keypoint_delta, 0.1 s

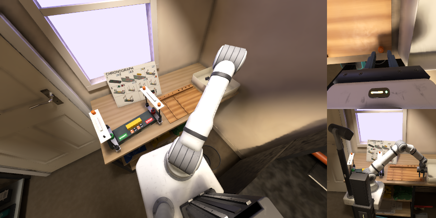R 390 709 640, 1 100 1, 87 -1 50, 33. Base. Head -23 54. Camera 776, 0 81 59, 100 0 0

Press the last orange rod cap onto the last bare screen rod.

R501510499498499499498500499 B500500500
